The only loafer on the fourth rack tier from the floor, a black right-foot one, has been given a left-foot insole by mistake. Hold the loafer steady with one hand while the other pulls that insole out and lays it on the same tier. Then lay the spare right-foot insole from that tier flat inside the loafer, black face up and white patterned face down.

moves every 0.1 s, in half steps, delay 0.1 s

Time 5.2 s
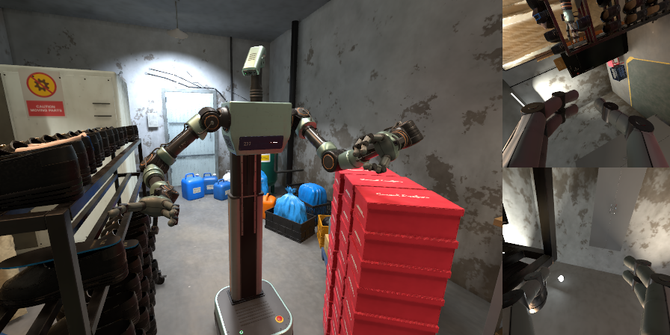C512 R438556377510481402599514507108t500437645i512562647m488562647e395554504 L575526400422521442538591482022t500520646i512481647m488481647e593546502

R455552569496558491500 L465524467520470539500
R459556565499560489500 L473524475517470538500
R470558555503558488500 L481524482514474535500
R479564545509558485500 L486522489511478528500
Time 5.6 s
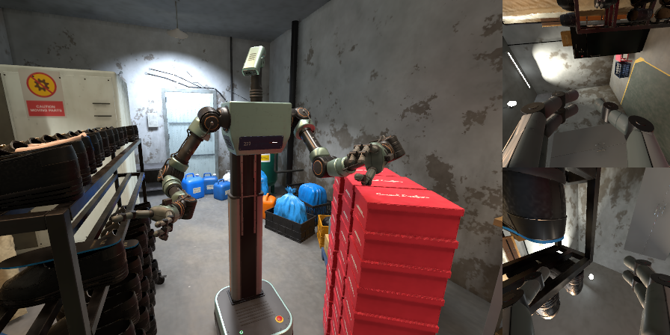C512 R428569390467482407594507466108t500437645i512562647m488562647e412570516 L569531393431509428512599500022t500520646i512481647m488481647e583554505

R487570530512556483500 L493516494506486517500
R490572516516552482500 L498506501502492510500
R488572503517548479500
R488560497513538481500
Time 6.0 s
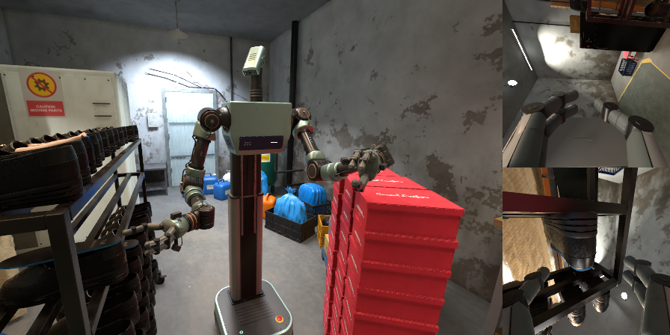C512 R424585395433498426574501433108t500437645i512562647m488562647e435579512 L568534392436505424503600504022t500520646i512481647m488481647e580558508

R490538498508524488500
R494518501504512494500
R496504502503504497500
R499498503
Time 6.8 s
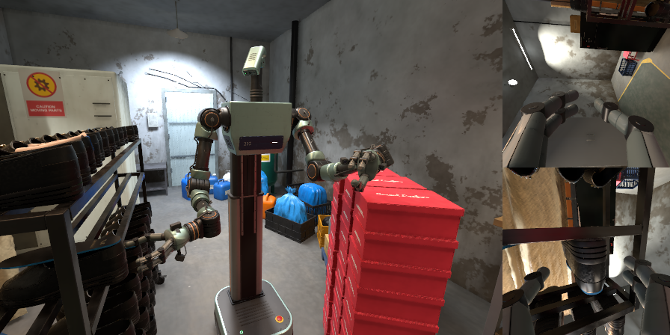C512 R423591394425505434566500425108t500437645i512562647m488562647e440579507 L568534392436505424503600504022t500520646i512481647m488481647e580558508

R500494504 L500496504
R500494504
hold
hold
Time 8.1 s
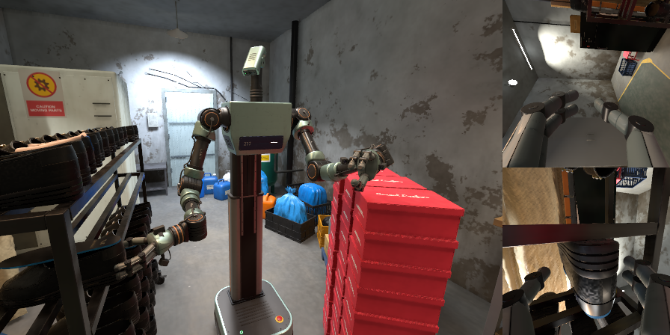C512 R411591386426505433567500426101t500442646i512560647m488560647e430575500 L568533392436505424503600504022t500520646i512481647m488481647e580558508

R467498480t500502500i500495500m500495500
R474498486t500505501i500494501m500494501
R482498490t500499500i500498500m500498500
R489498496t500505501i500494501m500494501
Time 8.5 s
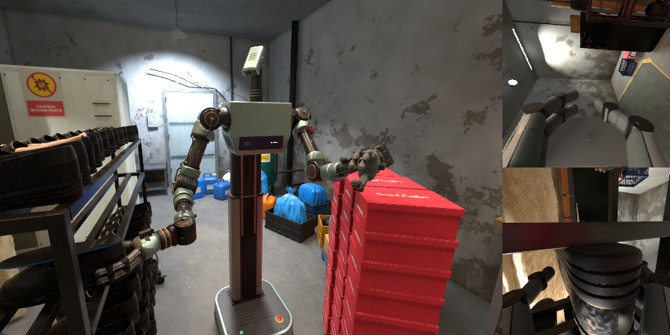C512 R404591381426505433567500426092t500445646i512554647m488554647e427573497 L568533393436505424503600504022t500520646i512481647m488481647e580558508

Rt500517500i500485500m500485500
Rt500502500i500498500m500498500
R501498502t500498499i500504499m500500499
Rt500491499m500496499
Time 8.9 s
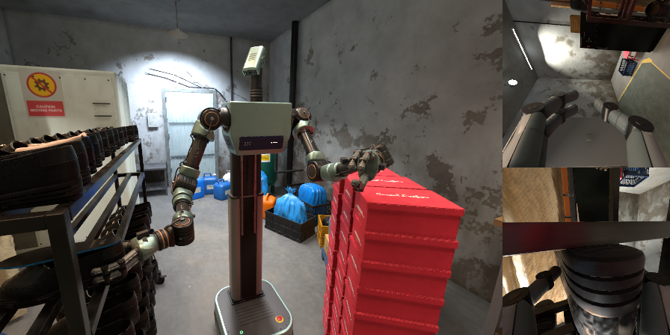C512 R404591381426505433567500426082t500450646i512550647m488548647e427573496 L568533393436505424503600504022t500520646i512481647m488481647e580558508

Rm500490499
Rm500488500
Rt500504500i500499500m500499500
Rt500518500i500489501m500492500
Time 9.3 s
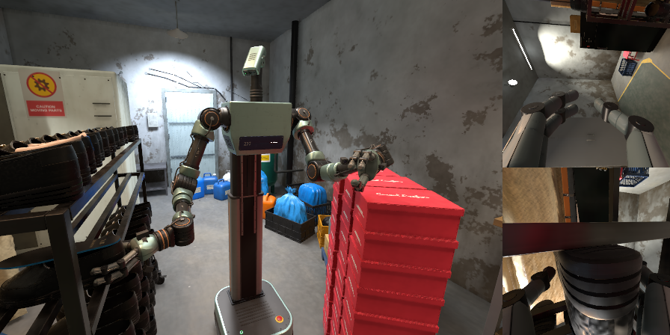C512 R404591381426505433567500426085t500446646i512554646m488541647e427573496 L568533392436505424503600504022t500520646i512481647m488481647e580558508

Rt500531497i500478500m500483498
Rt500538492i500471497m500475495
R501496502t500532492i500478497m500473494
Rt500535490i500475495m500466492
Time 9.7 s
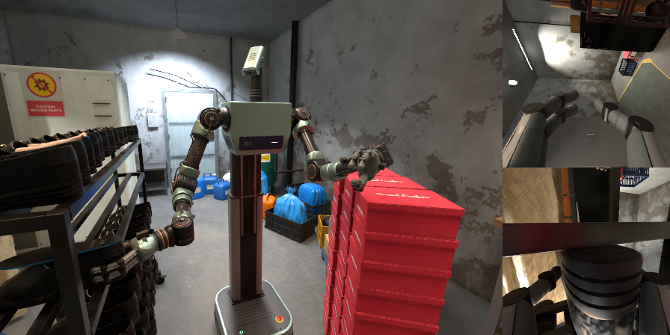C512 R404591381426505433567500426066t500458645i512541647m488540646e427573496 L567533393436505424503600504022t500520646i512481647m488481647e580558508

Rt500536490i500475495m500466492
Ri500475495
Ri500477496
hold
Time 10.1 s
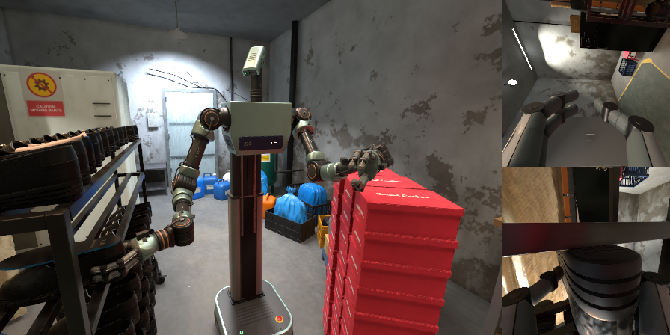C512 R404591381426505433567500426061t500460645i512538646m488537646e427573496 L568533392436505424503600504022t500520646i512481647m488481647e580558508

hold
R500496504
hold
R500496504
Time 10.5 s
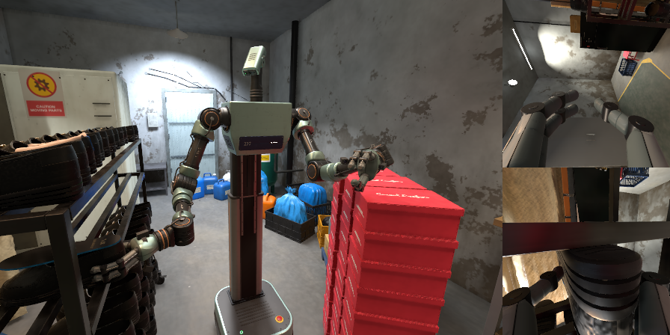C512 R404591381426505433567500426061t500460645i512538646m488537646e427573496 L568533392436505424503600504022t500520646i512481647m488481647e580558508

hold
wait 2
R501492502498500501500
R502486504497498503500
R507474506496498506500
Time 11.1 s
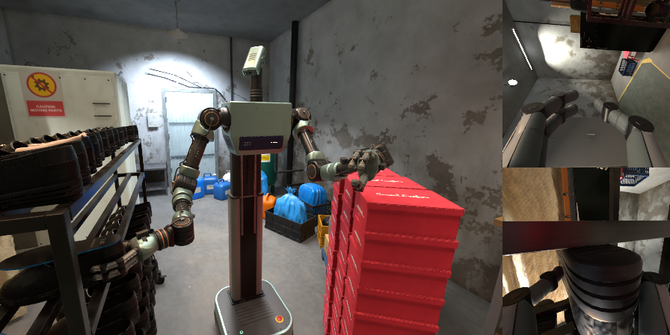C512 R404590381426504433567500426060t500460645i512538646m488537646e426573497 L568533392436505424503600504022t500520646i512481647m488481647e580558508

R518464510497496508500
R540456519499488507500
R561454532500480504500
R578454541499474503500
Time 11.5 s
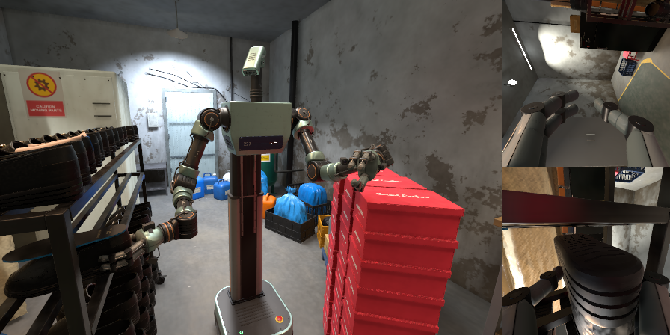C512 R412582384432501427573502432060t500460645i512538646m488537646e425574503 L568533392435505424503600504022t500520646i512481647m488481647e580558508

R584456545501472502500
R588458548501470502500
R590456547501468502500
R588454543500468500500
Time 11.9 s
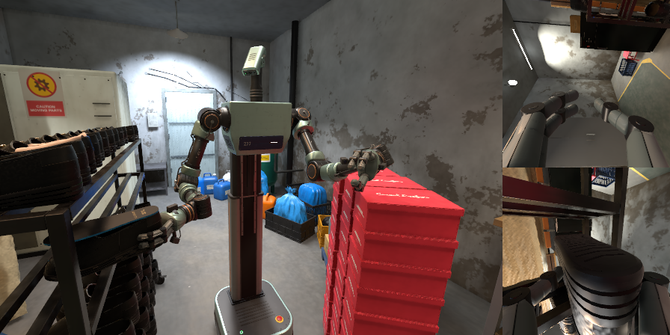C512 R428575393447502415585503447060t500460645i512538646m488537646e425575512 L568533393436505424503600504022t500520646i512481647m488481647e580558508

R589454541502466499500
R591454535502464499500
R589454527500464500500
R590456518498462501500
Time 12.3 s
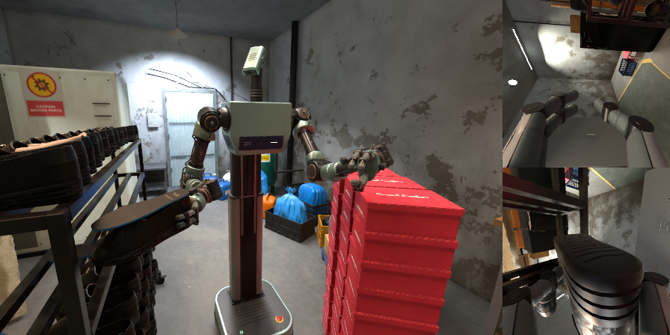C512 R448565400470504405595503470060t500460645i512538646m488537646e428577524 L568533393436505424503600504022t500520646i512481647m488481647e580558508

R587462513498462501500
R587466508500462500500
R585470503500462500500
R579472499498462501500
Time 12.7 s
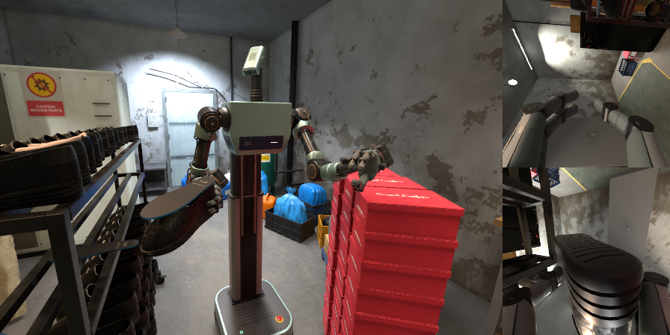C512 R467558402496504400600503496060t500460645i512538646m488537646e433578529 L568533392436505424503600504022t500520646i512481647m488481647e580558508

R576474498497464499500
R570478499497466499500
R565482497500468500500
R560484497500470500500
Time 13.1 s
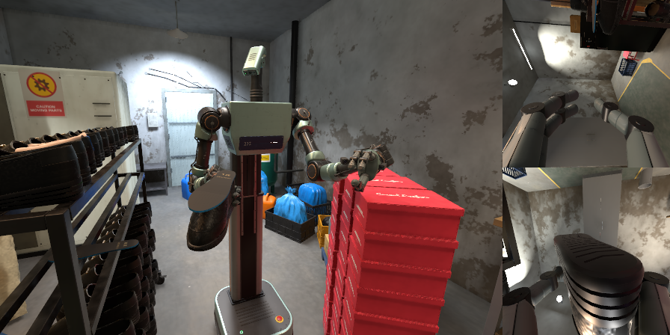C512 R483553402521503402598503521060t500460645i512538646m488537646e436579526 L568533392436505424503600504022t500520646i512481647m488481647e580558508

R556486498499472498500
R553488500499472498500
R551488501500472500500
R549488502500474500500
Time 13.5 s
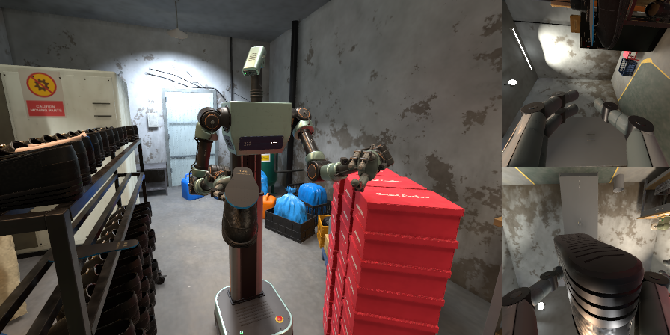C512 R495551401540503408592502540060t500460645i512538646m488537646e438580521 L568533392436505424503600504022t500520646i512481647m488481647e580558508

R552490503499474498500
R552490503499472498500
R553488505498472501500
R553488506497470499500
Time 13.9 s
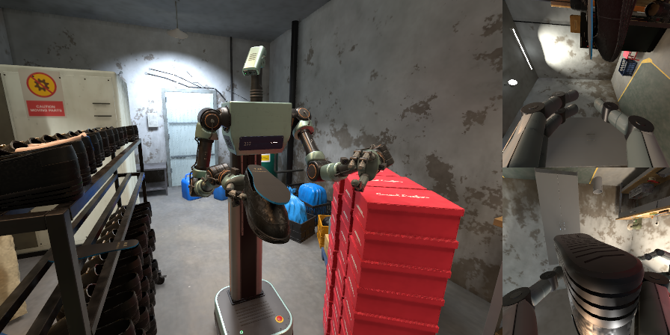C512 R508549401559503419581502559060t500460645i512538646m488537646e441580514 L568533393436505424503600504022t500520646i512481647m488481647e580558508

R556490507499468498500
R556492507497468499500
R556492507497468497500
R553492506497468497500
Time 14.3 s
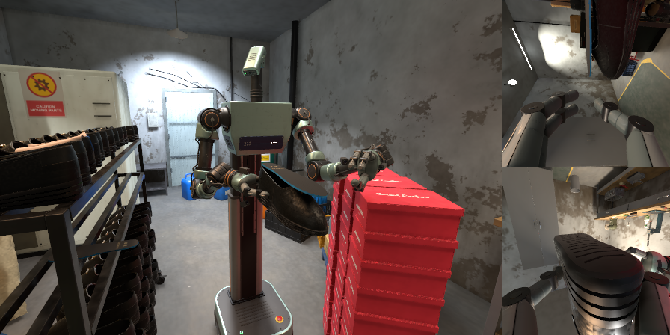C512 R521548402576501435565502576060t500460645i512538646m488537646e445580507 L568533392436505424503600504022t500520646i512481647m488481647e580558508

R549492506497468497500
R536494506497476497500
R520496504499486498500
R509496505
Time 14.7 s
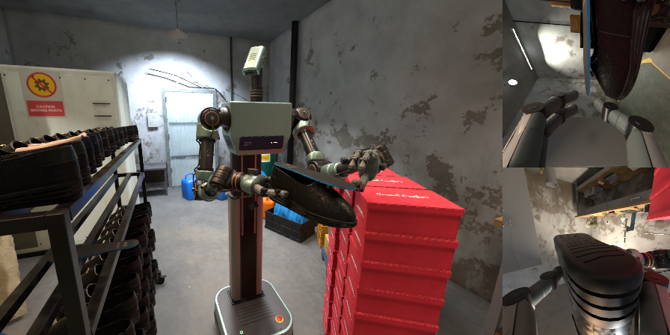C512 R529547403586499449551502586060t500460645i512538646m488537646e449579500 L568533392436505424503600504022t500520646i512481647m488481647e580558508

hold
R500496504497500499500
hold
hold
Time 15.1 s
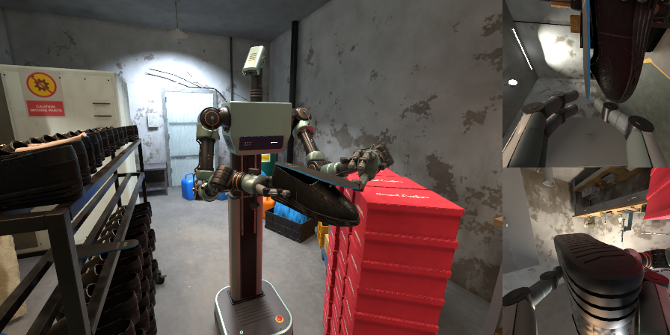C512 R529547403586498450550503586060t500460645i512538646m488537646e449579500 L568533393436505424503600504022t500520646i512481647m488481647e580558508

hold
hold
R499498503
hold
R499498503
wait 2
L498498501497500503500
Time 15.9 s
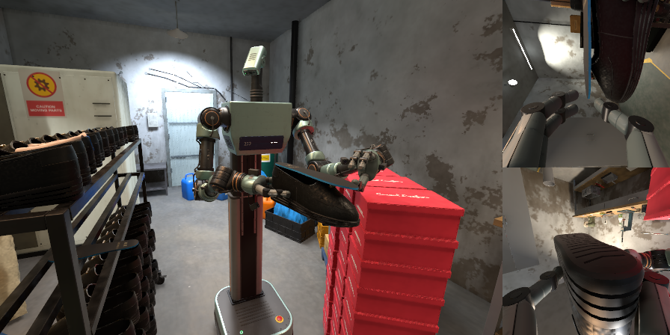C512 R529547403586499450550503586060t500460645i512538646m488537646e449579500 L568533393436505424503600504022t500520646i512481647m488481647e580558508

L494500496494500507500
L485502487493500510500
L477502478492500512500
L470500468493500510500
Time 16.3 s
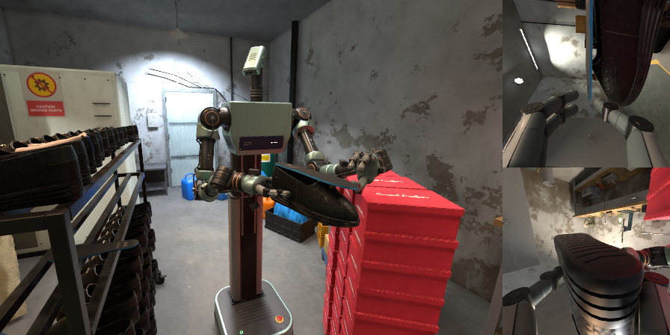C512 R529547403586499450551503586060t500460645i512538646m488537646e449579500 L565534389435497424496600500022t500520646i512481647m488481647e578557507

L465498463495500504500t500496500i500504500m500504500
L466496465t500495499i500503499m500503499
L472494473t500497500i500503500m500503500
L484494485t500495498i500504499m500504499
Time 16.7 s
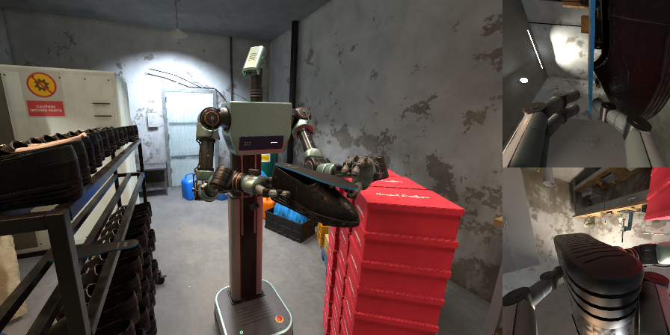C512 R529547403586499449551503586060t500460645i512538646m488537646e449579500 L558534381435494424494600497016t500516645i512484646m488484646e574552501

L491496495t500491497i500507498m500507498
Lt500501500i500501500m500501500
Lt500503501
Lt500500502i500501501m500501501
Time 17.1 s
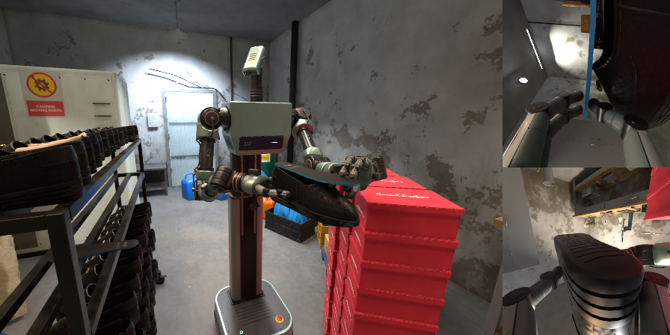C512 R529547403586499450550503586060t500460645i512538646m488537646e449579500 L557533380435494424494600498010t500514645i512487646m488487646e574551500

Li500503501m500503501
L499498503i500504500m500504500
Lt500495500i500505500m500505500
Lt500495500i500505500m500505500
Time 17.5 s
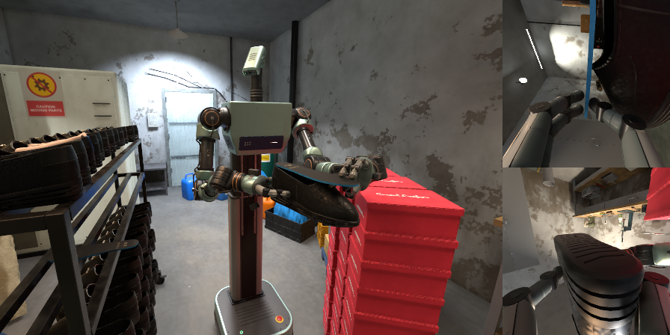C512 R529547403586499450551503586060t500460645i512538646m488537646e449579500 L557534380435495424494600498004t500511646i512490646m488490646e574551500

Lt500495500i500505500m500505500
Lt500499500i500501500m500501500
Lt500493496i500505497m500505497
Lt500487493i500509495m500509495
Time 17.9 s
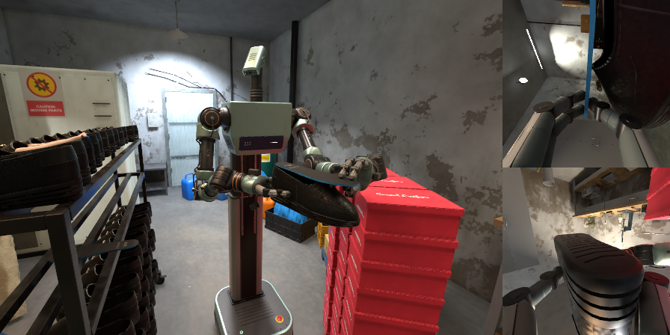C512 R529547403586499450551503586060t500460645i512538646m488537646e449579500 L557534380435495424494600498001t500510646i512492647m488491647e574551500

Ri500480497m500469491 Lt500483491i500512494m500512494
hold
Lm500512495
hold
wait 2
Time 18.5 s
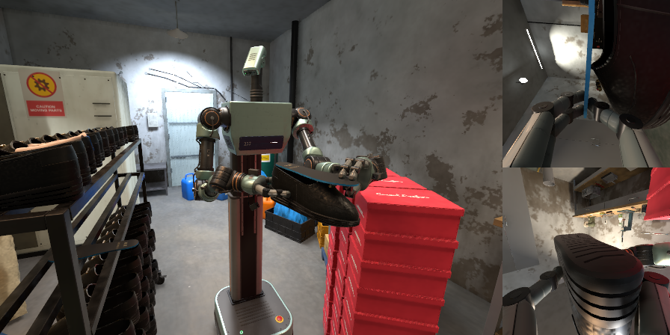C512 R529547403586499450550503586060t500460645i512538646m488537646e449579500 L557534380435495424494600498000t500508645i512492646m488492646e574551500

hold
L501496506
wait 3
L500492504502500504500
L502488505505500506500
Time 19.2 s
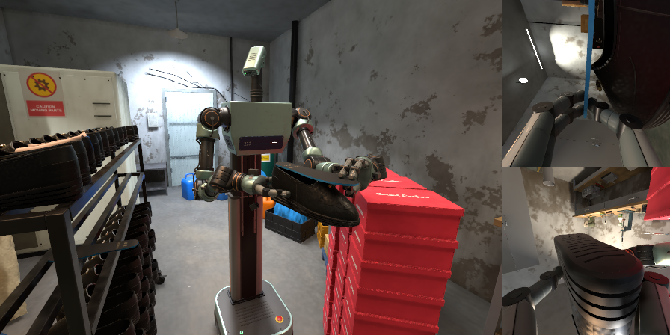C512 R529547403586499450550503586060t500460645i512538646m488537646e449579500 L557533380435494424494600498000t500508645i512492646m488492646e574552500

L507478510510502508500
L511470515517504512500
L516468521517502512500
L522472529512502512500
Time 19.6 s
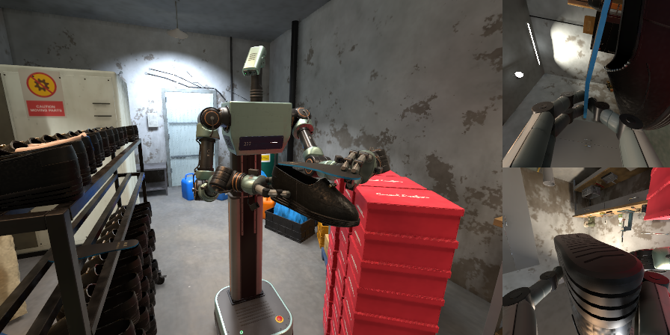C512 R529547403586499450550503586060t500460645i512538646m488537646e449579500 L559528382435497424486599509000t500508645i512493646m488492646e575551501

L532482540508502507500
L539488551
L539494552501500502500
L537496547
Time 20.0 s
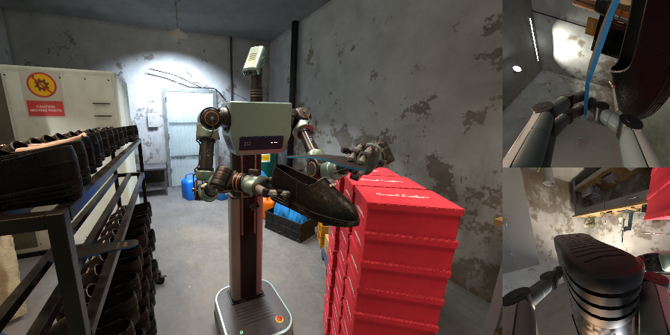C512 R529547403586499450550503586060t500460645i512538646m488537646e449579500 L567526392434498425482598512000t500508645i512493646m488492646e580556506

L527496534
L514496520
L504498509
hold
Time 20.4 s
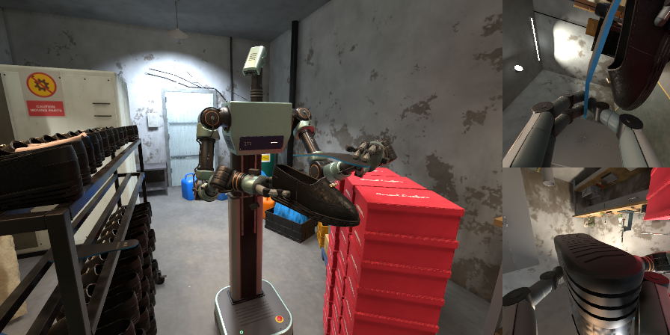C512 R529547403586499450550503586060t500460645i512538646m488537646e449579500 L571526396434497425482598512000t500508645i512493646m488492646e583558509

hold
hold
R493496503500504500500 L503502497502496499500
R484498503500510500500 L507508486504492498500
R468500502501518502500 L513516470509482496500
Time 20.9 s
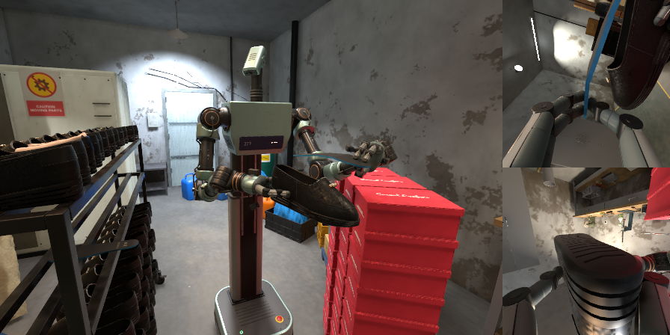C512 R529547403586499449551503586060t500460645i512538646m488537646e449579501 L571526395435498424482598513000t500508645i512493646m488492646e583558509

R454500501503526501500 L519526454513474494500
R447500500503530501500 L524534441516468493500
R445502499501532502500 L528540437516464493500
R445504499501532502500 L527538439516464491500
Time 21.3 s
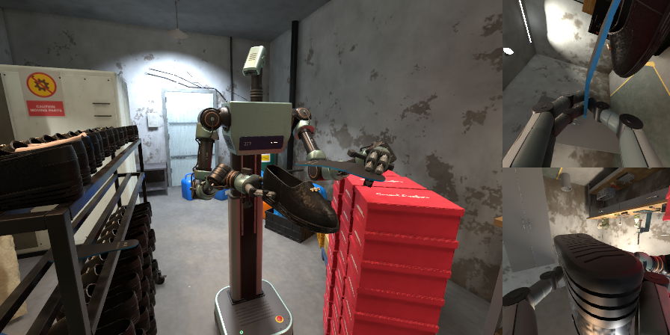C512 R518548402574501433567502574060t500460645i512538646m488537646e443580509 L576533383452509413483597519000t500508645i512493646m488492646e579555505

R443504500501532502500 L524536447514468492500
R445504499500530500500 L518522463508476494500
R447506500500528500500 L511514480505484498500
R451506503500528500500 L506504493504492498500
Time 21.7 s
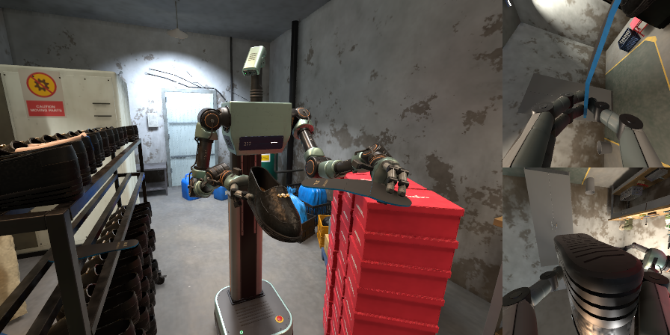C512 R506550401557503418582502557060t500460645i512538646m488536646e439580515 L581540373471518406484596524000t500508645i512493646m488492646e576552501

R455502503498526501500
R453504504498526501500
R452506505498526501500
R450508505499526498500
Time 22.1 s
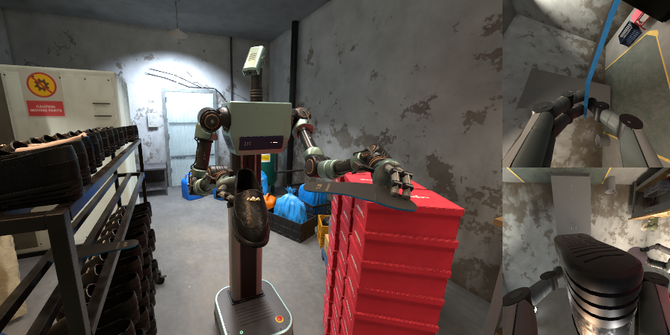C512 R495552401540503409591502541060t500460645i512538646m488537646e437580521 L582541372473520406484596525000t500508645i512493646m488492646e576551501

R446510507499528498500
R444508508498528501500
R442510509498530501500
R438512509498532501500
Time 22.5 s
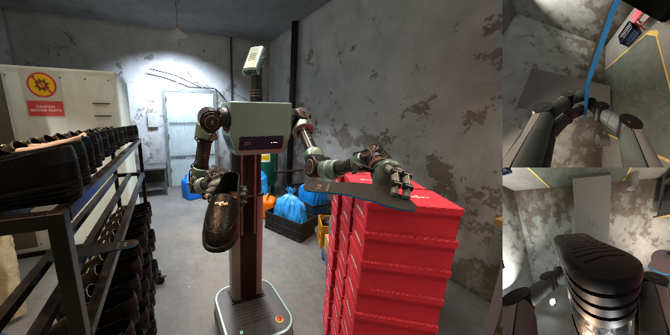C512 R483554402522503402598502522060t500460645i512538646m488536646e436579527 L582541372473520406484596525000t500508645i512493646m488492646e576551501

R434516506501532502500
R431520503501532502500
R428524500498534501500
R423526496498534501500
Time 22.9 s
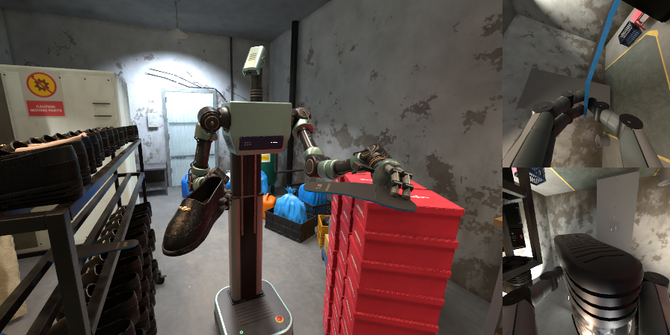C512 R470558402501504400600503502060t500460645i512538646m488536646e434578529 L582541372473520406484596525000t500508645i512493646m488492646e576551501

R417530492498536501500
R412534485498538501500
R411538479498538501500
R412538472498536501500
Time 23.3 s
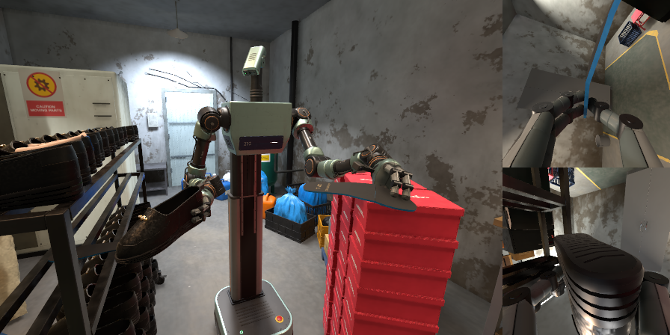C512 R452565400476503403597503476060t500460645i512538646m488536646e429577526 L582541372473520406484596525000t500508645i512493646m488492646e576551501

R413536469498534501500
R413536467496532502500
R411536464496534502500
R410534462498532501500
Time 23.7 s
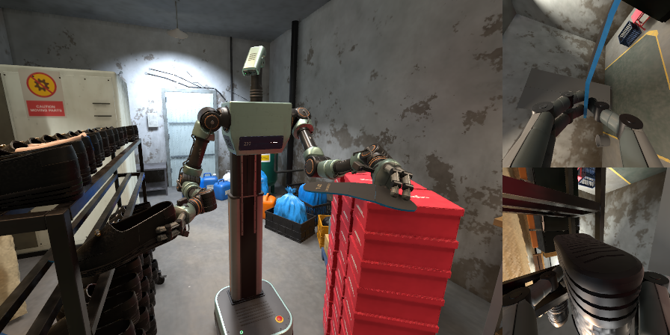C512 R430575392450501413587503450060t500460645i512538646m488536646e425576513 L582541372473520406484596525000t500508645i512493646m488492646e576551501

R411534464498530501500
R413532467498530501500
R419530471498528501500
R437530478501520497500
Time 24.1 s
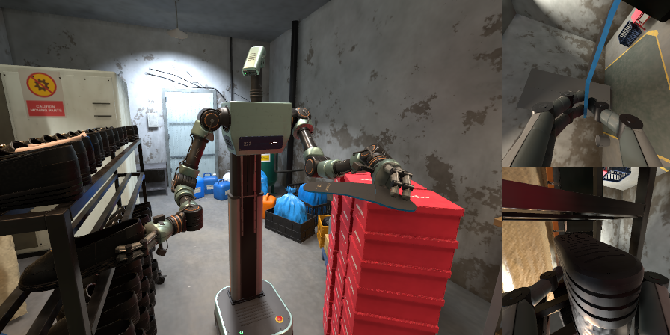C512 R410582384432499426574502432060t500460645i512538646m488536646e424573501 L582541372473520406484596525000t500508645i512493646m488492646e575552501

R459528488502514495500
R481524498503508492500
R495520502503502492500
R502512504502500495500
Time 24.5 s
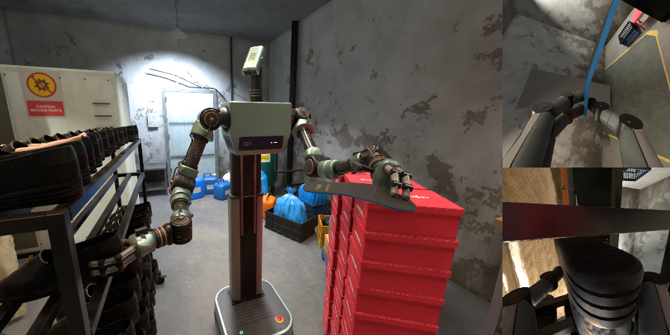C512 R402589381426503433567500426060t500460645i512538646m488536646e425573497 L582541372473520406484596525000t500508645i512493646m488492646e575552501

R502506504
R501502502
hold
hold
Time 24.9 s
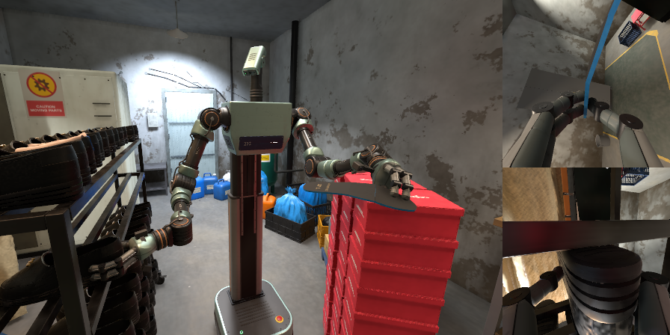C512 R402591382426504433567500426060t500460645i512538646m488536646e426573497 L582541372473520406484596525000t500508645i512493646m488492646e576552501

hold
R500498504502500499500t500518497i500490499m500484497
Rt500499500i500499500m500499500
Rt500498500i500501500m500501500
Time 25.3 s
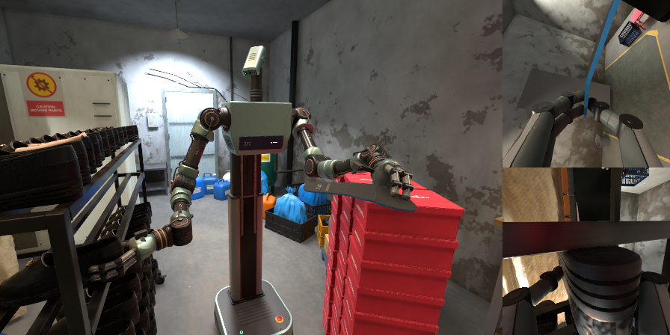C512 R402591382426505433567500426061t500459645i512538647m488537646e425573497 L582541372473520406484596525000t500508645i512493646m488492646e576552501

Rt500498500i500502500m500502500
Rt500498500i500503500m500503500 Lt500486493m500513494
Rt500495500i500507500m500508500
Rt500495500i500507499m500509500
Ri500505500m500506500
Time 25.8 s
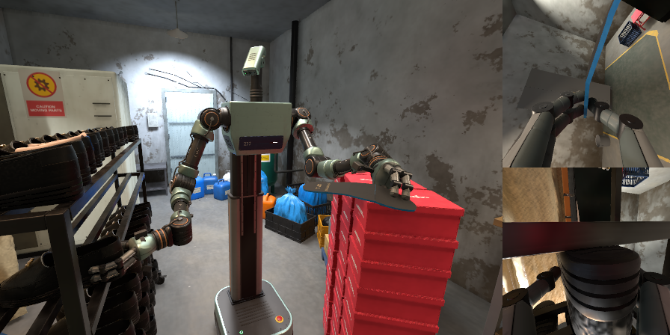C512 R402591382426505433567500426073t500453645i512544647m488543646e425573497 L582541372473520406484596525000t500508645i512493646m488492646e575552501

Rt500499500i500502500
Rt500501500
R504496505t500493500i500507500m500507500
R510496508t500490500i500511500m500511500
R524496518
